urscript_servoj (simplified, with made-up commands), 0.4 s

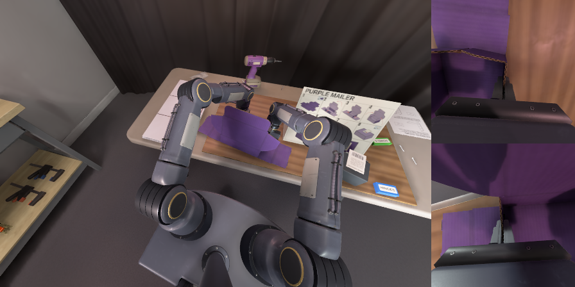R joints -11 78 1 51 -11 83 26, 516 -43 41, -48 4 -88, 8 100 0, 3. L joints 1 70 16 55 -40 63 -69, 633 126 54, 1 -1 -100, 100 -7 1, 2. Torso joints 502. Base. Camera 35 27 761, 49 21 -85, 39 -92 0
right: servoj([-0.1927, 1.3530, 0.0241, 0.8956, -0.1908, 1.4534, 0.4468])
right: rq_move(248)
left: servoj([0.0209, 1.2264, 0.2743, 0.9664, -0.6908, 1.0928, -1.2025])
left: rq_move(250)
set_torso([0.502])
set_base([0.000, 0.000, 0.0000])

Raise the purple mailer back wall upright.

right: servoj([-0.1855, 1.3549, 0.0205, 0.9204, -0.1982, 1.4276, 0.4375])
right: rq_move(241)
left: servoj([0.0146, 1.2269, 0.2663, 0.9812, -0.6922, 1.0787, -1.1731])
left: rq_move(255)
set_torso([0.501])
set_base([0.000, 0.000, 0.0001])
